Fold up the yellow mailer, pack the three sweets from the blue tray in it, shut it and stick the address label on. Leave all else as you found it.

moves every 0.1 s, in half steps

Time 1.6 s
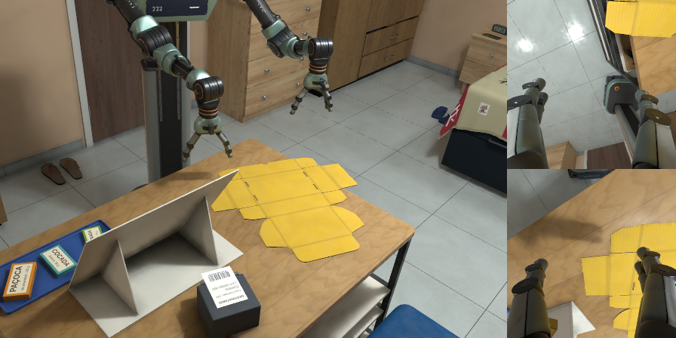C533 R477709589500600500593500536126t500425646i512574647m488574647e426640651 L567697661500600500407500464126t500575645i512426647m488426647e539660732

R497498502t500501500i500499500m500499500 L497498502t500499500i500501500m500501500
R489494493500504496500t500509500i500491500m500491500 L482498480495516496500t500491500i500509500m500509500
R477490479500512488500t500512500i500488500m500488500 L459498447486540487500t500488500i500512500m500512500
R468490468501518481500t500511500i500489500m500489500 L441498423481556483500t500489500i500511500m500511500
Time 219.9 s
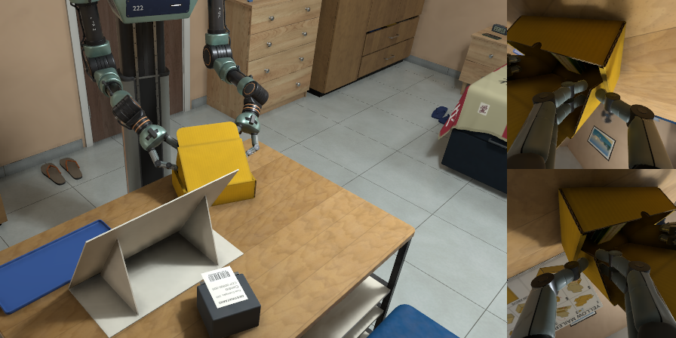C533 R454709573572555457567460562015t500485644i512516646m488517647e374672668 L503709594483556419592539507017t500518644i512483647m488483646e475671712

R475476537t500488501i500507500m500506500 L493476545499500498500t500534501i500473500m500473501
R464474534t500498501 L504476548t500523500i500476499m500476500
R450482512 L527480544t500510501i500484500
R431492484t500503500 L559490536
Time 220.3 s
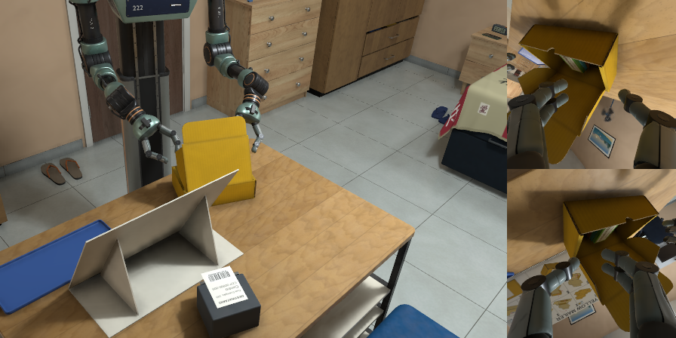C533 R446704580572555457568460562031t500474645i512522646m488523647e367671675 L505704604483555418592538507077t500550645i512455647m488455647e477672721

R439490457506498503500 L575484515507504505500
R465482435519496510500 L572460485521508513500t500499500
R498474423528496514500 L556438457532512521500
R521470424532494516500 L541428438539516524500
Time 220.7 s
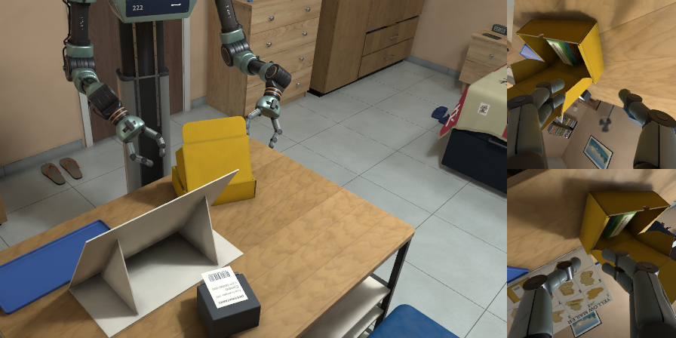C533 R438701567569563466568456558030t500476645i512523646m488523647e359671656 L519697601474564428589545508079t500549646i512453647m488453647e496667712

R533470433529494516500 L528428436539516524500
R533470445526494513500 L520430445535514522500
R526476457523496512500 L512442456530512517500
R522476462520496512500 L511446459528512517500
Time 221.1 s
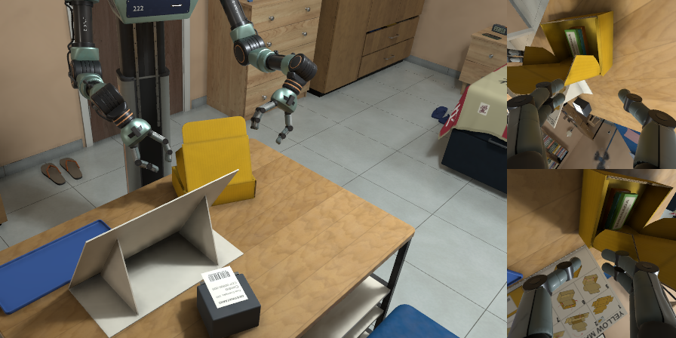C533 R445696554564575483571452552030t500476645i512523646m488523647e371665635 L524684589456574450581557512079t500549646i512452647m488452647e507652685

R519480469517496509500 L509454467521510513500
R509490483 L503476485510504506500
hold
hold
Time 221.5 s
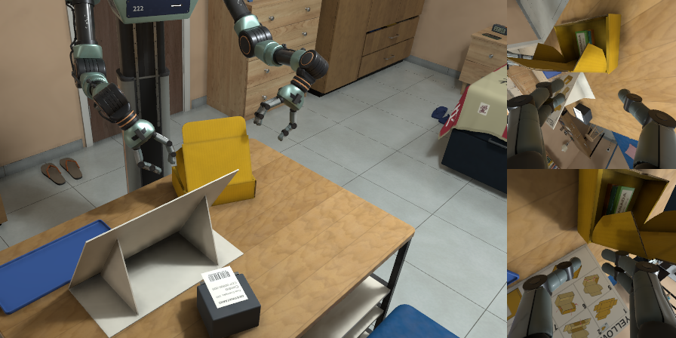C533 R448694550561579490572451549030t500476645i512523646m488523647e377660627 L525678584449576460578560515079t500549646i512452647m488452647e511641675

hold
hold
hold
R502500499 L499500498
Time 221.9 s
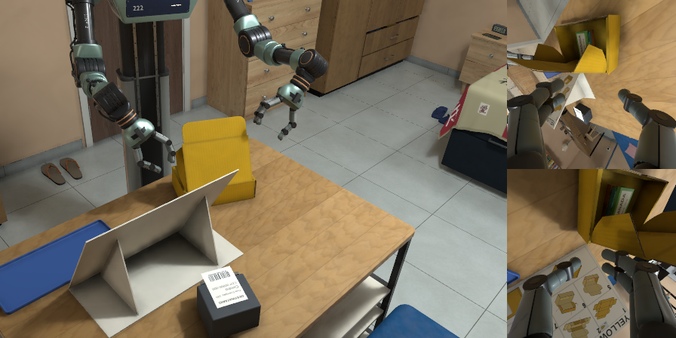C533 R448694550561579490572451549030t500476645i512523646m488523647e377660627 L525678585450576459579560515079t500549646i512452647m488452647e510641675

hold
hold
hold
R499498503 L459494477504500507500
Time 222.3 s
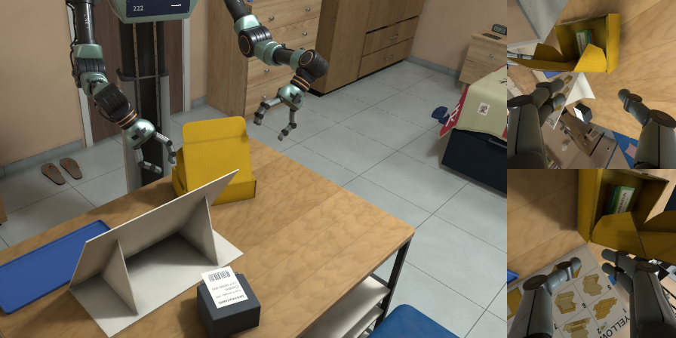C533 R448694550561579490572451549030t500476645i512523646m488523647e377660627 L525678584450576459579560515079t500549646i512452647m488452647e510641675

R501498502 L420492451508500514500
R503500501 L403488438509502516500
R503500501 L405490441509502516500
R509498504502498499500 L407492454508500514500
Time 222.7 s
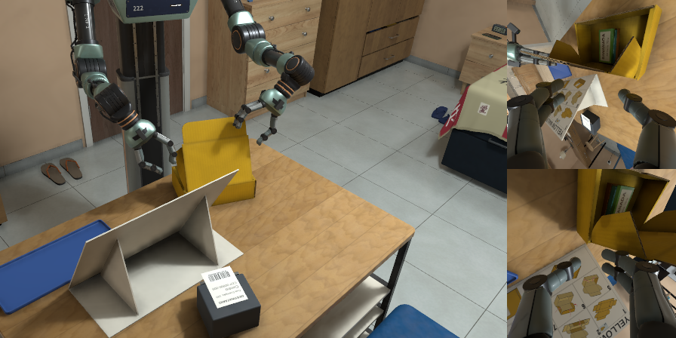C533 R449694550561579490572451549030t500476645i512523646m488523647e378660627 L507677572441572465572567518079t500549646i512452647m488452647e503634664

R518498508 L415496475506500510500
R523500512502498499500 L437506510504500507500
R529500516503498501500 L456520543
R547502522504498500500 L466536563
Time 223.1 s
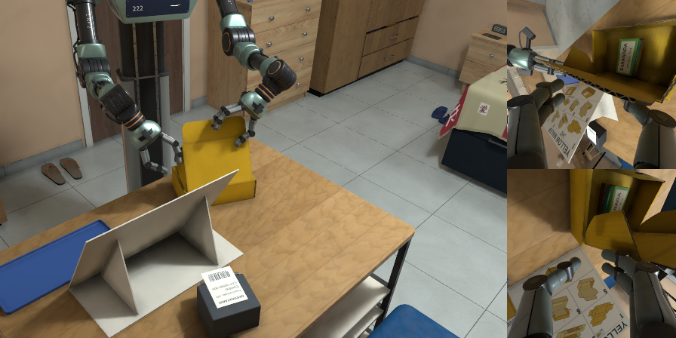C533 R454695552561579493571450550030t500476645i512523646m488523647e382659627 L492678573437570467568570521079t500549646i512452647m488452647e495641665

R557502528504500500500 L472542564497500499500
R540502521504500500500 L481530543t500501500
hold
L498498504
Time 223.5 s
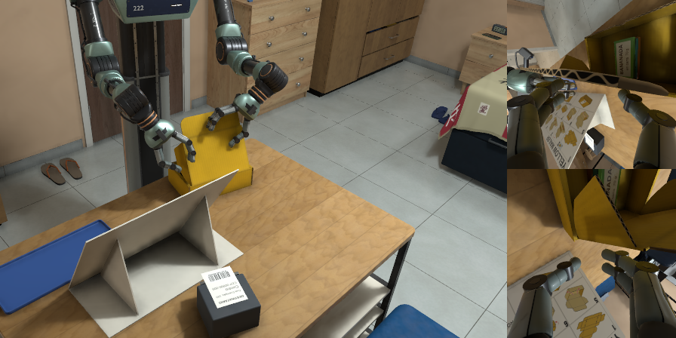C533 R462695555561579495571448548030t500476645i512523646m488523647e388658628 L488685581438570466568570520079t500549646i512452647m488452647e490651673

R497498499
hold
hold
hold
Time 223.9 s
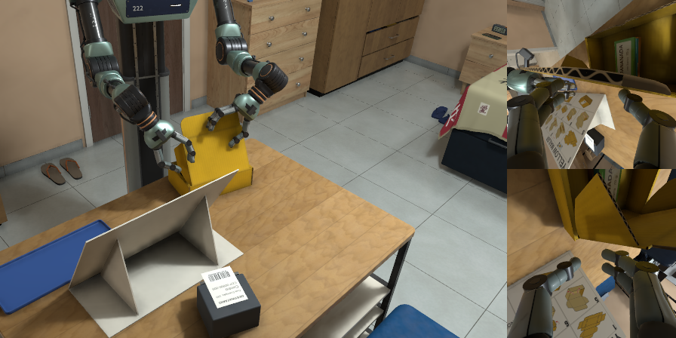C533 R462695555561579495570448548030t500476645i512523646m488523647e388658628 L488685581437570466568570520080t500549646i512452647m488452647e490651673

R498496505
R498496505 L498496505
hold
hold
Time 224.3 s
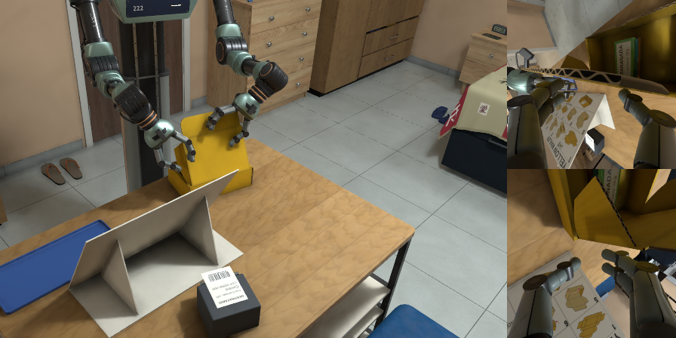C533 R462695555561579495570448548030t500476645i512523646m488523647e388659628 L488684582437570466568570520080t500549646i512452647m488452647e490651673

hold
R486494496t500502500i500499500m500498499 L535494510t500492500i500507500m500509500
R473492492497498499500t500507498i500495499m500494498 L572490521499500498500t500488500i500511500m500512500
R463490496494496501500t500502500i500498500m500497500 L593490539496498493500i500511500m500512500
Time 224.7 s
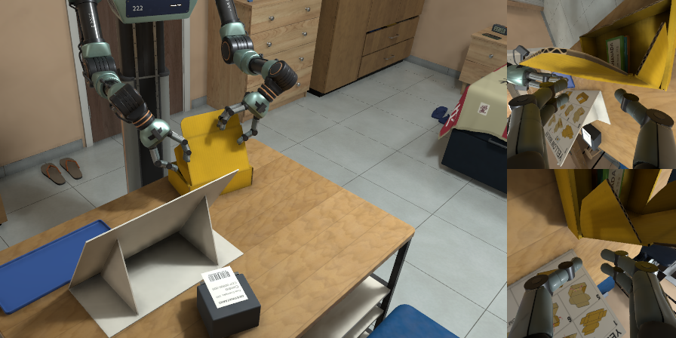C533 R459695554562579495570448549026t500478645i512522646m488521646e385659627 L496683583438571466569570520068t500543646i512457647m488458647e495650674

R460490502492494502500t500507498i500494499m500494499 L595496554496494489500t500490500i500512500m500512500
R465490508495494503500t500498501i500501501m500502501 L592498565494494485500t500489500i500512500m500512500
R470492512495496503500 L586500571492494482500t500488500i500513500m500512500
R460496534490492503500 L553510578490490478500t500488500i500512500m500510500
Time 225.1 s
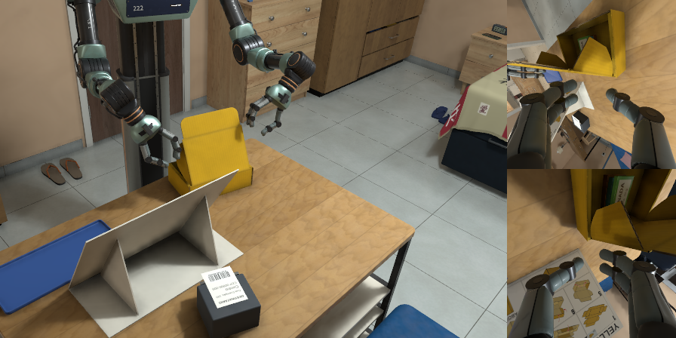C533 R451693556560580493569453555024t500479645i512520647m488520646e380661629 L518684598449576459576562520038t500528646i512473647m488474647e505653686

R443500558484486504500 L515520583488488475500t500491498i500508498m500507499
R440502568482486505500i500501500 L479526590488488470500t500496500i500504500m500504500
R452502569485488506500 L452526589488488470500t500491497i500508498m500507498
R474508568487488505500 L438530569487488473500t500500501i500500501m500501501
